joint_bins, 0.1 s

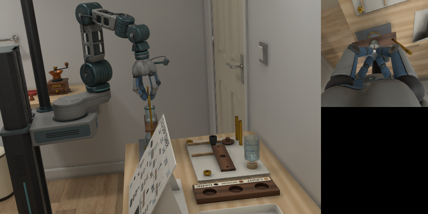R joints -33 83 -6 120 -4 62 109, 400 -132 267, 6 -2 -100, -91 -40 -5, 19, tips 0 -19 157, 19 0 157, 0 19 158, -19 0 157. Torso joints 578. Base. Camera 177 -1686 692, 16 94 -29, 98 -20 -8

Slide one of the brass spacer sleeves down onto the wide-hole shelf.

129 123 132 123 126 128 134 46 128 128 128 128 128 128 128 128 128 128 128 128 128 128 128 128
